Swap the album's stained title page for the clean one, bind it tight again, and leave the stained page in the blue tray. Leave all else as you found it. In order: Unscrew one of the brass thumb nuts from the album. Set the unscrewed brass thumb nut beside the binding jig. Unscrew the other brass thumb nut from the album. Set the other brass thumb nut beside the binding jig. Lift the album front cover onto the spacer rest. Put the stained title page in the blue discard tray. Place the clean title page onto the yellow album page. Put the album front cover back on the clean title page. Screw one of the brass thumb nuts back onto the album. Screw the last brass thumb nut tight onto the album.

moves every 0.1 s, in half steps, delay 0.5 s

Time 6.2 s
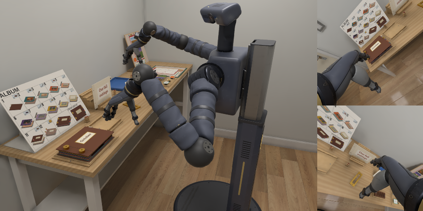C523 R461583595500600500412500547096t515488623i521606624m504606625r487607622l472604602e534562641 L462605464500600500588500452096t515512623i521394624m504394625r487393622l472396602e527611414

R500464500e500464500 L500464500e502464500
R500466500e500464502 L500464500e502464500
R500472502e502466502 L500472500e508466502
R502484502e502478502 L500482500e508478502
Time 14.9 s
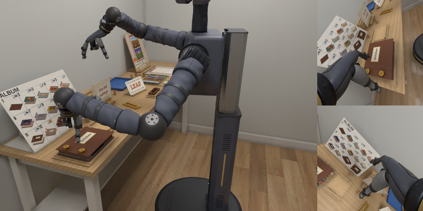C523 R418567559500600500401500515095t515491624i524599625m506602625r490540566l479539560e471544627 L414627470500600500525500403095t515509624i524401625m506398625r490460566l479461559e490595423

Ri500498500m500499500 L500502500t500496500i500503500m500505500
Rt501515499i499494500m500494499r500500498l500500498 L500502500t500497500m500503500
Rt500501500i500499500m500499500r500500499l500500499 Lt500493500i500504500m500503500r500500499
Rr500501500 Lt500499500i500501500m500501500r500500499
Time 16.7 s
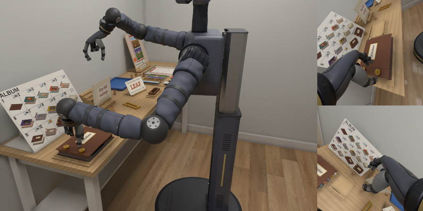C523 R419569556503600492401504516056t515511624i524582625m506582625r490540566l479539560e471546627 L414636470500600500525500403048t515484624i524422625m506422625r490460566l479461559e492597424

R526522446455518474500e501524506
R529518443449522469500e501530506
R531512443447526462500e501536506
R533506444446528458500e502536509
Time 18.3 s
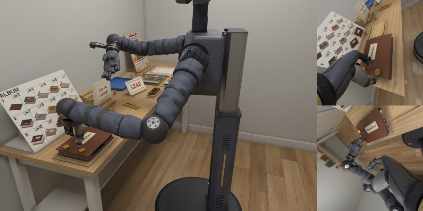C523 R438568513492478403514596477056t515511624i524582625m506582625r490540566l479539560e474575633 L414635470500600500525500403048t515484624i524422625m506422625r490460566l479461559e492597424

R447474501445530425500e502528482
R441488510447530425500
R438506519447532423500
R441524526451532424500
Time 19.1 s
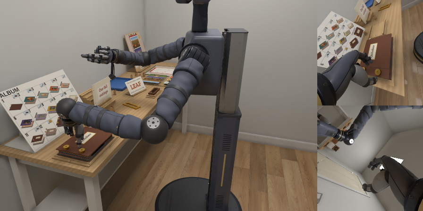C523 R417558514414482453550476417056t515511624i524582625m506582625r490540566l479539560e477589629 L414636470500600500525500403048t515484624i524422625m506422625r490460566l479461559e492597424

R479584532465534433500e503520484
R489586532468534438500e503518484
R500588531474534441500e505518485
R508586528477534444500e503516484
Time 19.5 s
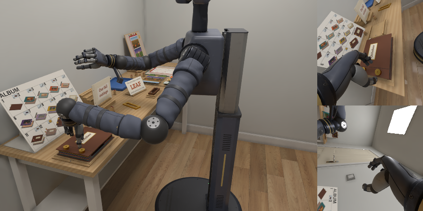C523 R406572522406522475504432427056t515511624i524582625m506582625r490540566l479539560e478594626 L414636470500600500525500403048t515484624i524422625m506422625r490460566l479461559e492597424

R517584526480534449500e503514484
R523580525485532454500e503512486
R528572522488530459500e503512488
R530564521490528461500e503512488
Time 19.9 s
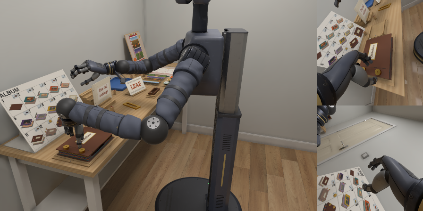C523 R404592529421560487453427450056t515511624i524582625m506582625r490540566l479539560e479599623 L414636470500600500525500403048t515484624i524422625m506422625r490460566l479461559e492597424

R533556519493526466500e503510488
R531548519496522471500e504508491
R529542517497520475500e504506493
R528534514498518479500e502506492
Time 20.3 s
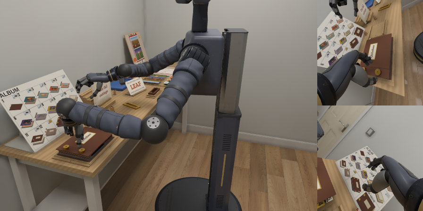C523 R409611535445583494420446474056t515511624i524582625m506582625r490540566l479539560e480602620 L414636470500600500525500403048t515484624i524422625m506422625r490460566l479461559e492598424

R525528509499514484500e501506494
R519520506499510485500e501504496
R511512504500506490500e501502496
R507506504e500500498
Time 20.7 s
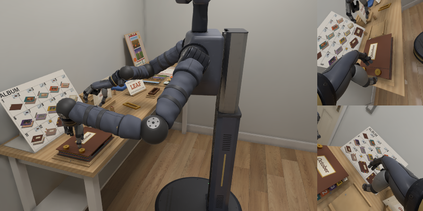C523 R417622539465594498407465492056t515511624i524582625m506582625r490540566l479539560e481604618 L414635470500600500525500403048t515484624i524422625m506422625r490460566l479461559e492597424

R503502503500502498500
hold
hold
L502514498t500496500i500504500m501504500
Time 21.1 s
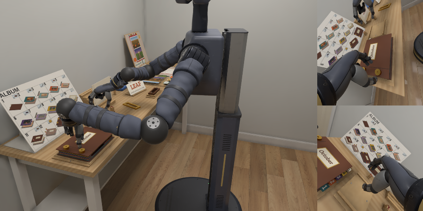C523 R421627541475597500403475500056t515511624i524582625m506582625r490540566l479539560e481605617 L414636470500600500525500403048t515484624i524422625m506422625r490460566l479461559e492597424

L505530497t500495500i500505500m501505500
L505538497t500495500i500505500m500505500
L502538498t500496500i500505500m500505500
L502528500t500497500i500502500m500502500
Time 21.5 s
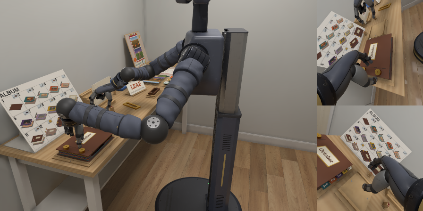C523 R422628541476597500403476501056t515511624i524582625m506582625r490540566l479539560e481605617 L414636470500600500525500403048t515484624i524422625m506422625r490460566l479461559e492597424

L500518500t501484496i499508498m500508497r500500498l500499499
R500500500 Lt500496499i500503499m500503499r500500499l500499500
L500502502t501487497i499508499m500507498r500500498l500499499
Lt499507502i500497502m500497502r500500501l500500501
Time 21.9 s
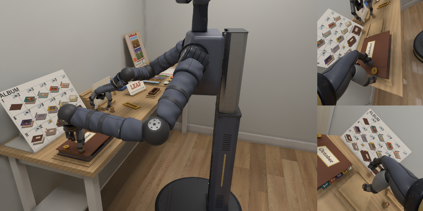C523 R422628541476597500403476501056t515511624i524582625m506582625r490540566l479539560e481605617 L415643469500600500525500403037t515479624i524428625m506428625r490460566l479461559e493600424

Lt499508502i500496501
Lt499506502i501501501m500501502
Lt500501500i501504500m500505500
hold
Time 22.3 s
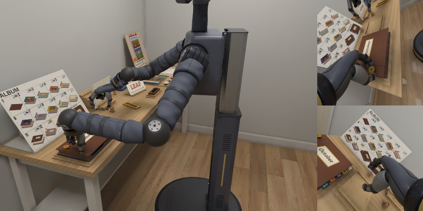C523 R422628541476597500403476501056t515511624i524582625m506582625r490540566l479539560e481605617 L415645469500600500525500403023t516471623i523433624m506433624r490460565l479460559e493601425

Li500506500m500506500
Li500505500m500505500
Li499506500m500505500
Lt500495499i499504499m500503499
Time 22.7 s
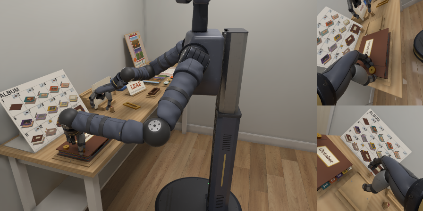C523 R422628541476597500403476501056t515511624i524582625m506582625r490540566l479539560e481605617 L415645470500600500525500403028t515477625i524434626m506434626r490460566l478461560e493601425

L502502498500500500500t501483496i498509497m499507496r500500498l501500498
Lt503473491i498513494m499512493r500500497
L501502496t503471489i497515494m499513493l501500497
Lt503471489i497516493m499514493r500500497
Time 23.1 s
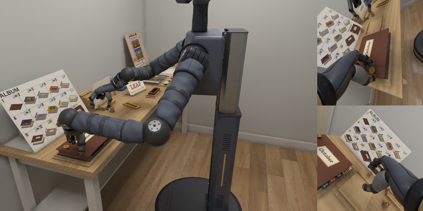C523 R422628541476597500403476501056t515511624i524582625m506582625r490540566l479539560e481605617 L415645470500600500525500403022t515476624i524438626m507439626r490460566l478461560e493601425

Lt503472490i497517494r500500497l501500498
Ll501500498
Lr500500497l500500498
hold
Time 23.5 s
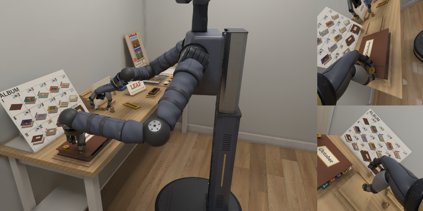C523 R422628541476597500403476501056t515511624i524582625m506582625r490540566l479539560e481605617 L415645470500600500525500403016t515471623i524439625m506441625r490460564l479461557e494601425

Lm501513494r500499497l500500498
L500502500500492500500
L500502498500458500500t502473490r500499498l500499498
L502502498500422500500
L502502500500404500500e560522486
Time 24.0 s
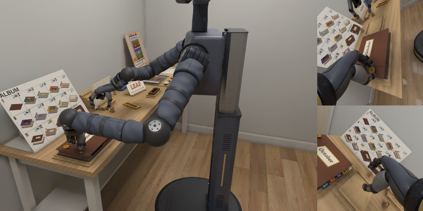C523 R422628541476597500403476501056t515511624i524582625m506582625r490540566l479539560e481605617 L415645470500600500525500403015t515471624i524439626m504441624r490460560l479460554e494601425

L500502500500398498500m499515493r500499499l500499499e556568524
L500502500500394498500t506472489e542580544
L500502500500392500500
L500502500500394500500t508472489r500499499
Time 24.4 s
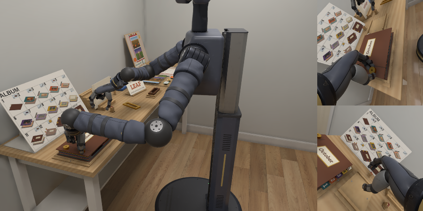C523 R422628541476597500403476501056t515511624i524582625m506582625r490540566l479539560e481605617 L415645470500600500546500411016t514471624i525440625m506440625r490459558l478460552e500600421

L500502500500394500500e487564577
L500502500500394500500
L500502502500394500500
L500502502498394498500
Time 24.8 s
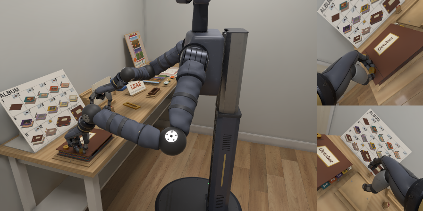C523 R422628541476597500403476501056t515511624i524582625m506582625r490540566l479539560e481605617 L415645470500600500594500467015t512471623i524441625m505440625r490458557l478459551e508614428

L500502502498400498500
L499502504500434500500
L499502504500474500500
hold
